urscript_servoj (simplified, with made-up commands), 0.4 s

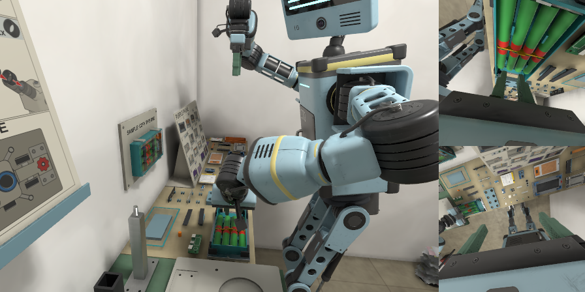R joints 122 5 -67 84 110 -115 88, 364 21 446, 0 0 -100, 0 -100 0, 110. L joints 96 84 -113 114 115 -49 -75, 331 331 63, 3 -58 -81, 100 5 0, 23. Torso joints 503. Base. Camera 299 942 458, 12 -94 -31, -99 -14 3
right: servoj([2.1235, 0.0795, -1.1662, 1.4632, 1.9122, -2.0157, 1.5346])
right: rq_move(0)
left: servoj([1.6753, 1.4603, -1.9648, 1.9948, 2.0158, -0.8590, -1.3076])
left: rq_move(202)
set_torso([0.503])
set_base([0.000, 0.000, 0.0000])

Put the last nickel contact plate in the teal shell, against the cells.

right: servoj([2.1284, 0.0791, -1.1637, 1.4631, 1.9133, -2.0174, 1.5365])
left: servoj([1.8368, 1.1176, -2.0625, 1.9530, 1.7292, -0.8804, -0.8241])
set_torso([0.502])
set_base([0.000, 0.000, 0.0001])
